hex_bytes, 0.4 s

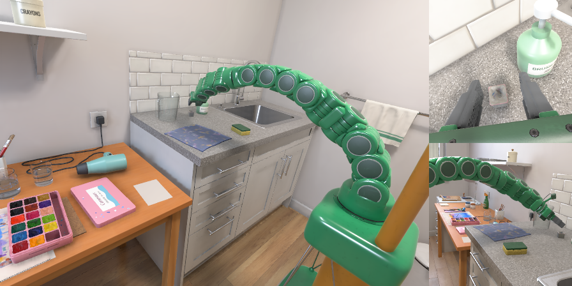R -76 343 1354, -24 57 79, 96 0 29, 53. Camera 1340, 5 40 92, 99 -13 0

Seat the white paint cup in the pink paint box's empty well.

6C477A9AC84F7CE7D670D
